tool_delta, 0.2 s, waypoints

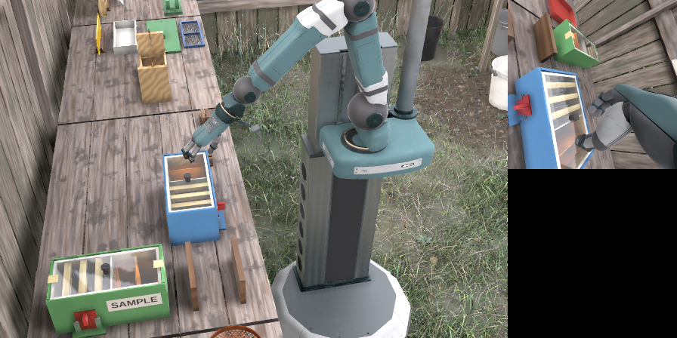R -164 1012 1354, -26 92 28, -78 -4 -62, 49, tips 15 15 125, 21 79 125, 4 79 125. Base. Camera 1222, -1 62 79, 100 1 0

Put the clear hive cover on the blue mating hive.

R502492492498490488501t500500500i500500500m500500500 B500500500
